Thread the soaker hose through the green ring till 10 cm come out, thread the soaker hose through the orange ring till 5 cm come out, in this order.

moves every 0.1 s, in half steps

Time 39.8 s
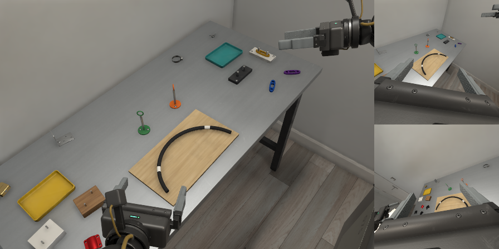C549 R550615413407527526536538585110e659636403 L475640329516539591598501482110e432645225

hold
R500514506496502502500
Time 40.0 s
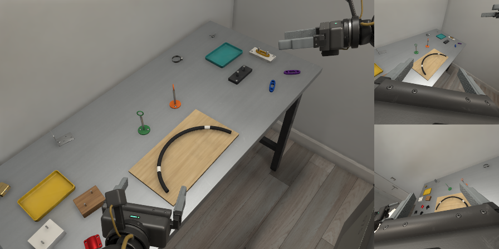C549 R550615413407527526536538585110e659636403 L475640329516539591598501482110e432645225

R499538513489504503494
R498568523479506505500
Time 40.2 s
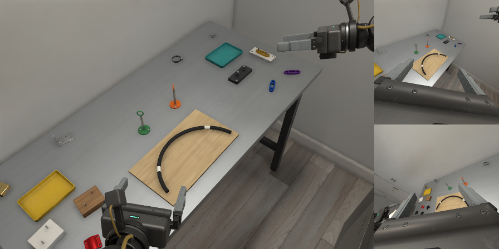C549 R550619414408527527536543583104e660638402 L475640329516539591598501482110e432645225

R497592533472508507495
R493606537466510507500
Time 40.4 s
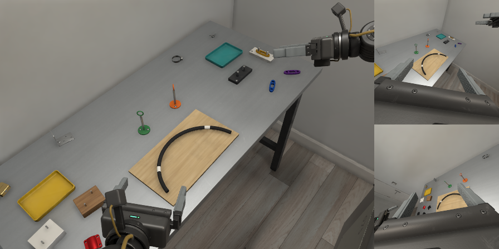C549 R549629418408528526538552577099e661645400 L475640329516539591598501482110e432645225

R488610537465512509495
R483608533462512509500e510550468
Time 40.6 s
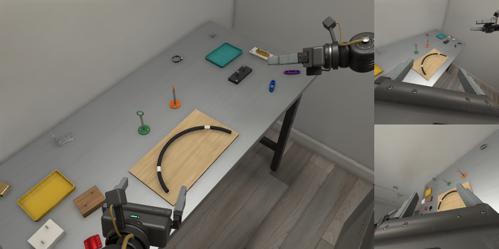C549 R548640421408529527539562568094e662652396 L475640329516539591598501482110e432645225

R479602529462514506496
R473596527462514506500
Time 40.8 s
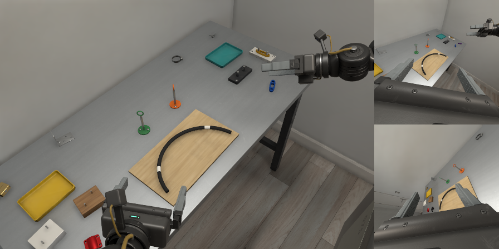C549 R546649424409530527540571558090e663655394 L475640329516539591598501482110e432645225

R468592523463514504495
R466586520463516504500
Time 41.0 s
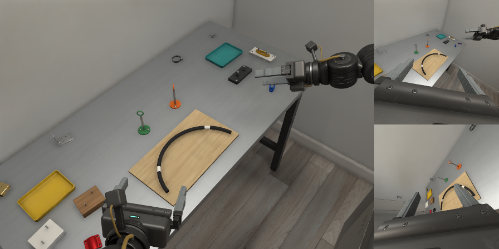C549 R542658426409532527542578547085e662658394 L475640329516539591598501482110e432645225

R463580517462516503496
R460576515463516502500
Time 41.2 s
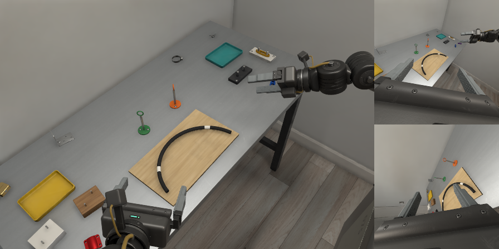C549 R539666428410535528543584534081e660659395 L475640329516539591598501482110e432645225

R458570513463518499496
R457566512463518499500
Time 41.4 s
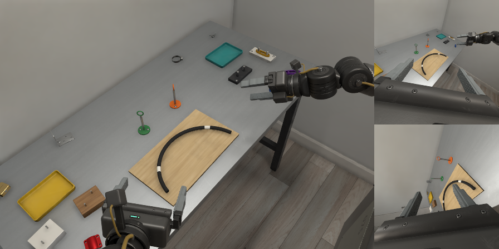C549 R534673429412539528545587521077e657659398 L475640329516539591598501482110e432645225

R454560509463520499495
R454556506464520497500
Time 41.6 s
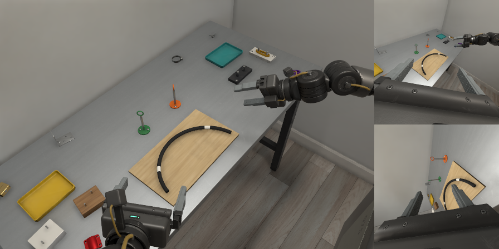C549 R530679430414543529546588507072e653658401 L475640329516539591598501482110e432645225

R452552505466520496496
R455550505466522496500
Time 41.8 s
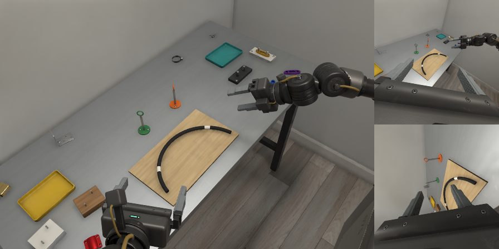C549 R525685430417547529548588494068e647660404 L475640329516539591598501482110e432645225

R455546502466522496496
R456544501467524494500
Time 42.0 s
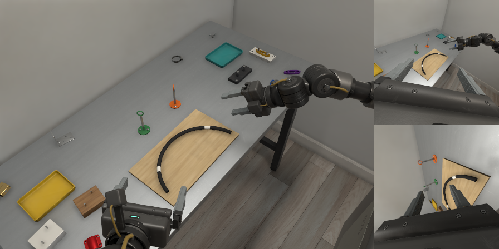C549 R521689431420552530548586480064e640665406 L475640329516539591598501482110e432645225

R456540501469524493496
R457538499470524491500
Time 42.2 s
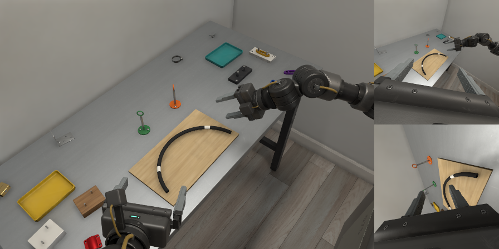C549 R517693431424557531547582467060e633668407 L475640329516539591598501482110e432645225

R459534498471526490496
R460532496471528490500
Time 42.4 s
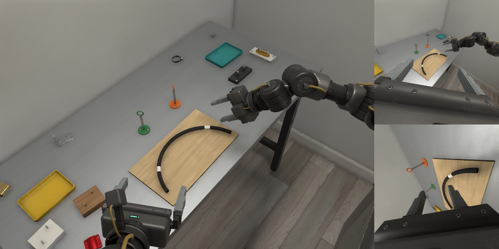C549 R513697430428562532547576455056e625671409 L475640329516539591598501482110e432645225

R462528497473528489497
R464526497473528489500
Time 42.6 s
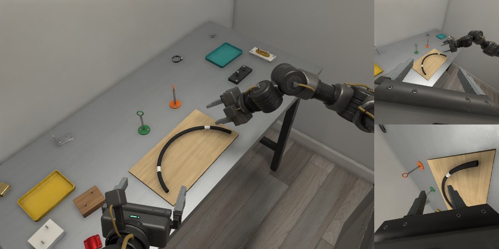C549 R509700430434568532545570444053e616672410 L475640329516539591598501482110e432645225

R467524497474528487496
R471524496475530486500e414480517
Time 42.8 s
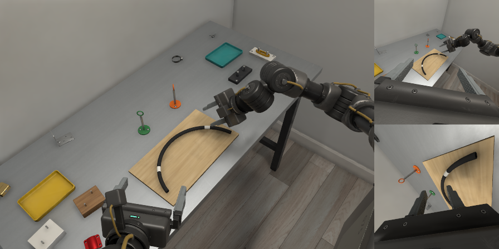C549 R506702430440573532541563434049e608672411 L475640329516539591598501482110e432645225

R474520496477530484496e419466521
R479516497478532485500e423460519
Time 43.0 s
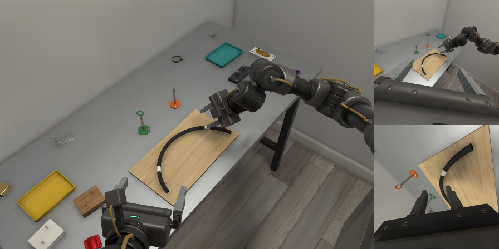C549 R503704429447578532537555425045e600669413 L475640329516539591598501482110e432645225

R480516495478532485497e424454518
R483514495479532484500e430436523
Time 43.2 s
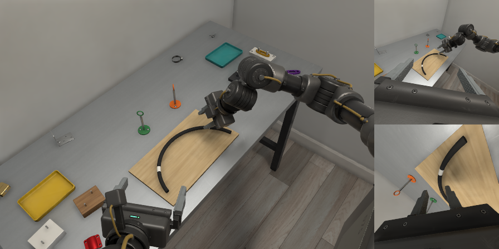C549 R501706429454583531531548418042e593665414 L475640329516539591598501482110e432645225

R489510498481532482500e433416526
R493508499485530484500e443416521
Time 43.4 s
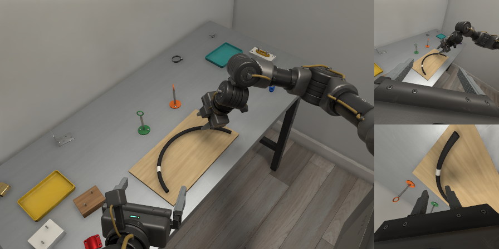C549 R500707429462587531525541412042e586658417 L475641329516539591598501482110e432645225

R497504500488526486500e451430512
R500504497492516490500e469452507
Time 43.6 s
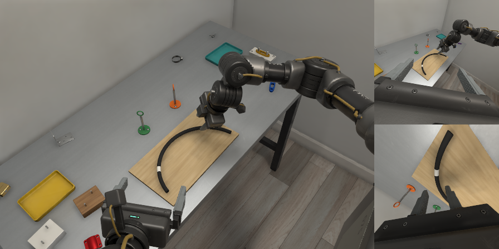C549 R500707429468590530519538409042e581651418 L475640329516539591598501482110e432645225

R501502499496508496497
R501500499499502499497
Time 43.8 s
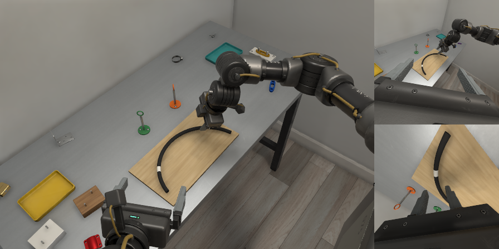C549 R500707429470590530518536409042e580648419 L475640329516539591598501482110e432645225

R500500500499500499497
hold
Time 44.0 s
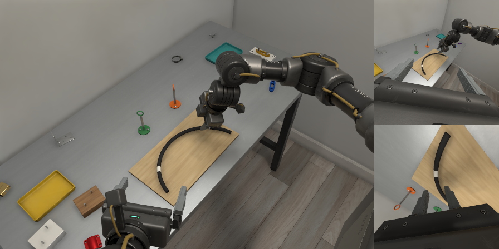C549 R500707429470591530518536408039e579648418 L475640329516539591598501482110e432645225

R499500499500500500500
hold
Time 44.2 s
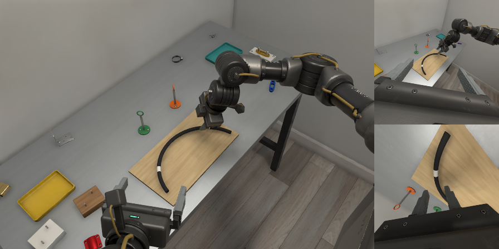C549 R500707429470591530518536408039e579648418 L475640329516539591598501482110e432645225

hold
hold
R497506503498502493483e477482498
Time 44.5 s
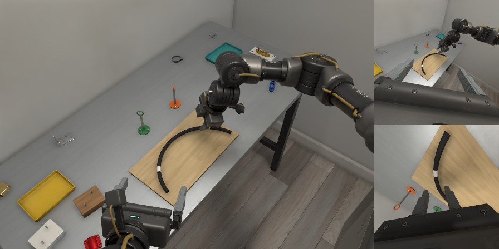C549 R500707429470591530518536408039e579648418 L475640329516539591598501482110e432645225

R493516505495504485500e456470495
R486526506493508475500e427454488
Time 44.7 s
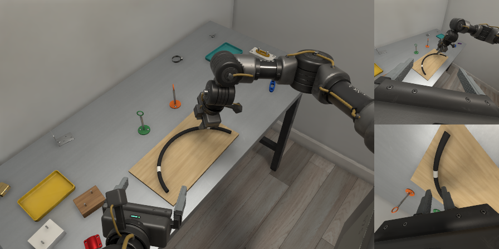C549 R499709429476593528518533407022e576645418 L475640329516539591598501482110e432645225

R485532508493510469500e410454477
R488532510494510471500e414460473
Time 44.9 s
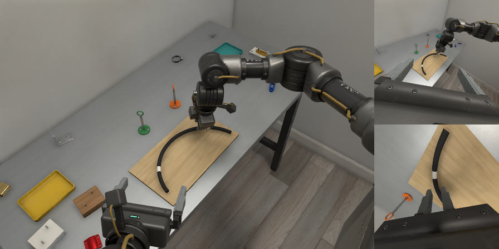C549 R498713430487596527518529406022e567640416 L475640329516539591598501482110e432645225

R491532510495508479500e429478473
R496534510497504489500e461488483
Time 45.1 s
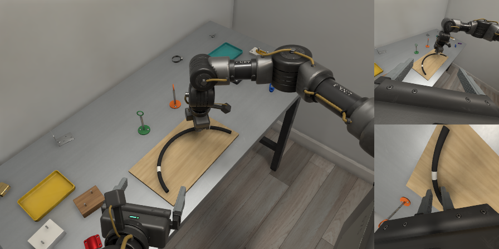C549 R497716431494597525518526405022e560638414 L474641329516539591598501482110e432645225

R498532509e481498491
R500522506e494496497
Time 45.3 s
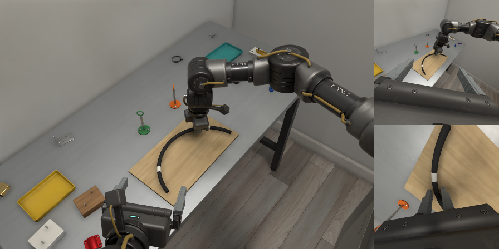C549 R497719432495597525518525405022e558637412 L475640329516539591598501482110e432645225

Re500498500
hold
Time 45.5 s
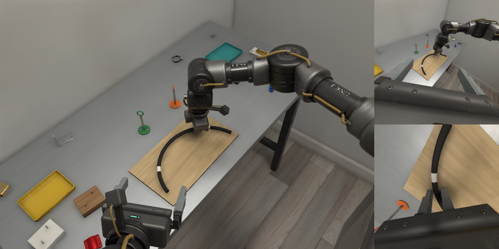C549 R497719432495597525518526405022e558637412 L475640329516539591598501482110e432645225

R500500500501500499492
hold
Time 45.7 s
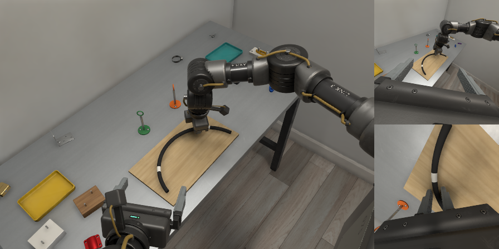C549 R497719432496597525518526405020e557637412 L475640329516539591598501482110e432645225

hold
hold
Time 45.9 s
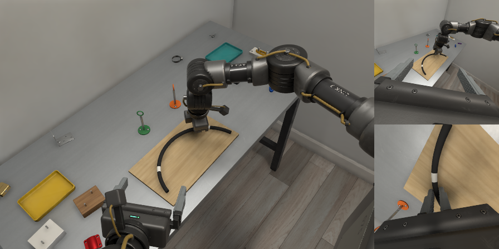C549 R497720432496597526518526405014e557637412 L475640329516539591598501482110e432645225

R500500500500500500486
hold
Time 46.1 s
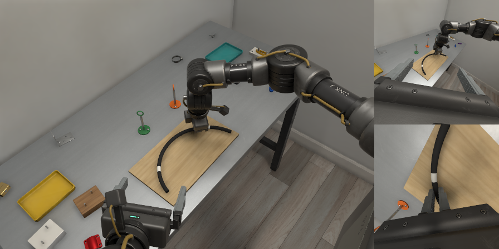C549 R497720432496597526518526405011e557637412 L475640329516539591598501482110e432645225

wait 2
R491482495501490501500
R484464488504480501500e497466503
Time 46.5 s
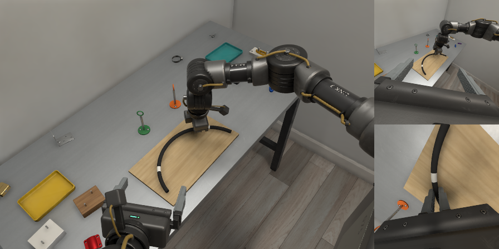C549 R496719432495597526520526406011e557637412 L475640329516539591598501482110e432645225

R474448481504470501500e490440502
R468448476506462500500e490430499
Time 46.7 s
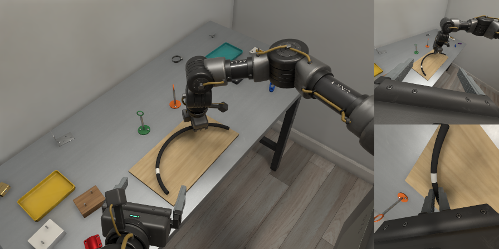C549 R494714430492596527528528408011e557631413 L475640329516539591598501482110e432645225

R466456475506458500500e486442495
R466470475506458500500e488462495
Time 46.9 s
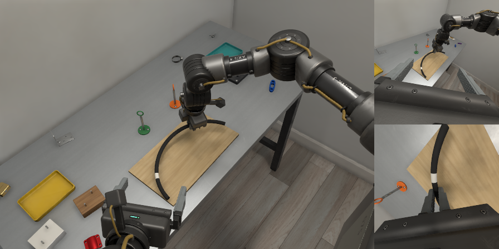C549 R490709428488595528541530414011e555625412 L475640329516539591598501482110e432645225

R468486476506460500500
R468492476506458500500
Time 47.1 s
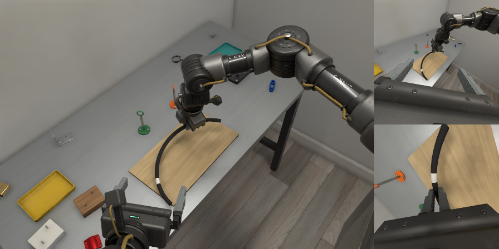C549 R487708425485595527553531421011e555623412 L475640329516539591598501482110e432645225

R468494476507458498500
R468494473507458501500
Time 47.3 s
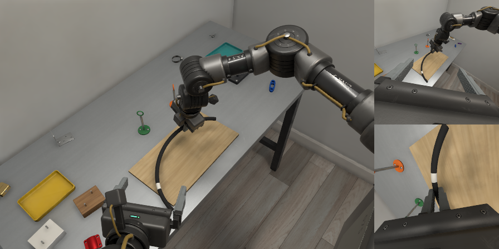C549 R484707423482594527563533430011e554622411 L475640329516539591598501482110e432645225

R468494473507458501500
R469494475507458501500
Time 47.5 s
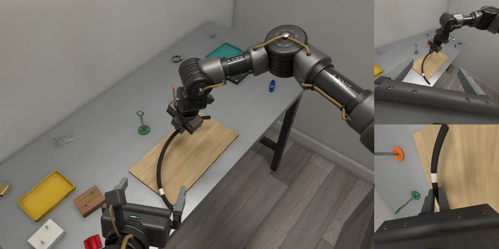C549 R481707420477594527572534440011e553622411 L475640329516539591598501482110e432645225

R468494473506458500500
R469496475506460500500
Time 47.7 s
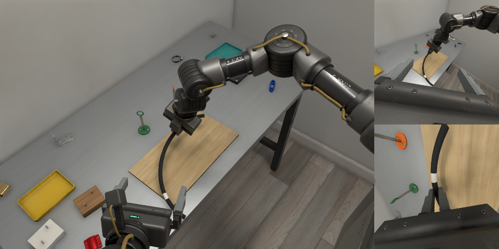C549 R478706418474593525580535452011e552622410 L475640329516539591598501482110e432645225

R468496473506460500500
R469496475507458501500
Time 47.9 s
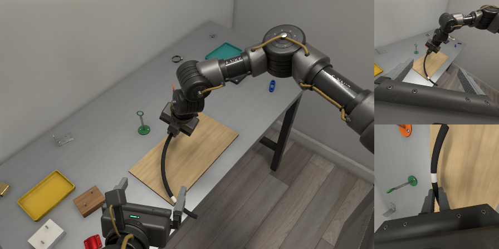C549 R475706415471593523586536464011e552621410 L475640329516539591598501482110e432645225

R469494475508458500500
R469494475508458500500
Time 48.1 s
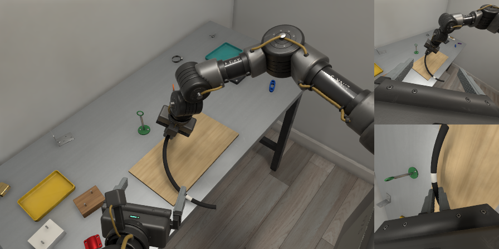C549 R472705413468592521590537478011e551621409 L475640329516539591598501482110e432645225

R468494473506458500500
R469496472506458500500
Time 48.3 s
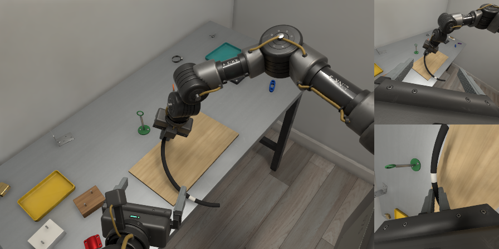C549 R469705410465592519593537492011e549620408 L475640329516539591598501482110e432645225

R469494472506458500500
R469494472506460500500
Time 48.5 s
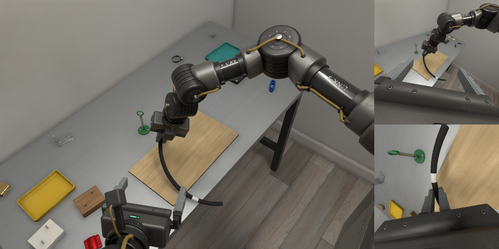C549 R466705407463592515593537506011e548620408 L475640329516539591598501482110e432645225

R469494475507460501500
R470496473507458501500
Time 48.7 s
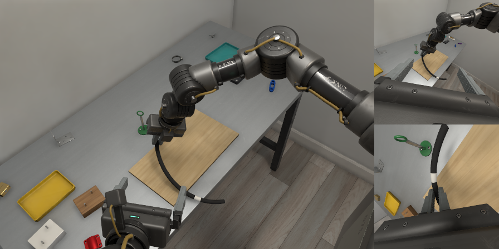C549 R462704405461591512591536519011e547620406 L475640329516539591598501482110e432645225

R470494473507458501500
R469494472506458500500
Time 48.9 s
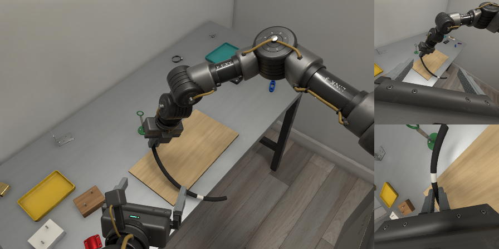C549 R460704402459591509587536533011e545619405 L475640329516539591598501482110e432645225

R472498477507460498500
R475502483507460498500
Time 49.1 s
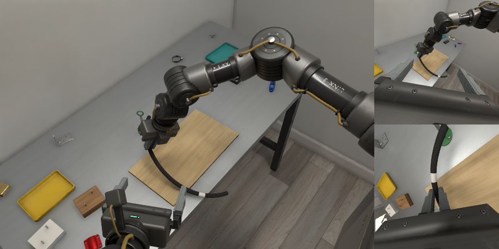C549 R457703400459591505582535545011e543619404 L475640329516539591598501482110e432645225

R486508498506464500500
R493512507504472501500
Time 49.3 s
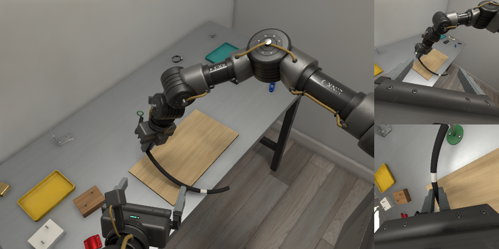C549 R455704399459591502576533556011e541619403 L475640329516539591598501482110e432645225

R499512510501484501500
R500506506501492501500
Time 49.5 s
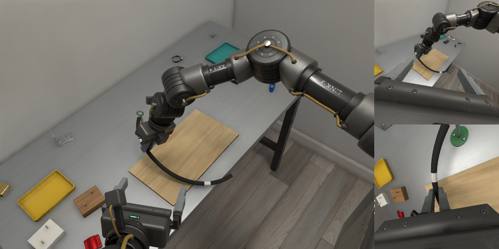C549 R455705400458591500572533561011e542620403 L475640329516539591598501482110e432645225

hold
hold
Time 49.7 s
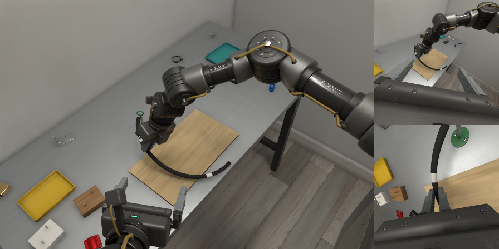C549 R455706400458591499571533562011e542620403 L475640329516539591598501482110e432645225

R500498500
hold
hold
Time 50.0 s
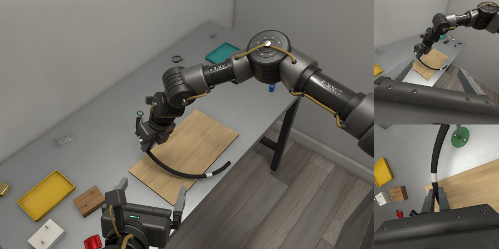C549 R455705400458591499571533562011e542620403 L475640329516539591598501482110e432645225

R503500508
R504500517499500499500
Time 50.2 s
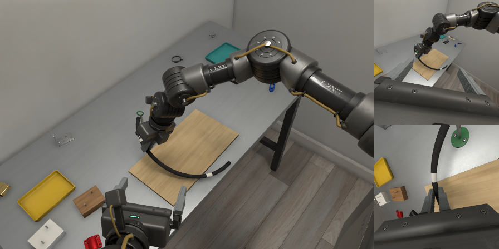C549 R455705401458591499571533562011e542620403 L475640329516539591598501482110e432645225

R504502522499502499500
R501502523500504500500
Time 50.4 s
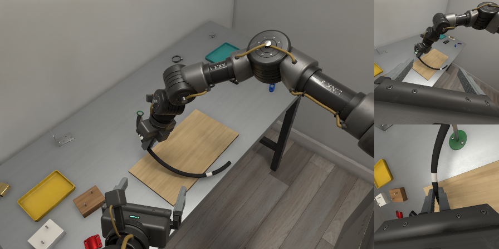C549 R455706403459591499571533562011e542620403 L475640329516539591598501482110e432645225

R497500521500508500500
R494498522500510500500
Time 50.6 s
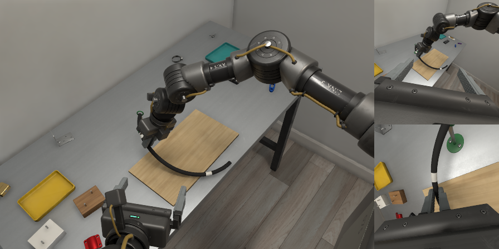C549 R455706405459591500572533560011e542621403 L475640329516539591598501482110e432645225

R490498520501512501500
R488498522501516501500
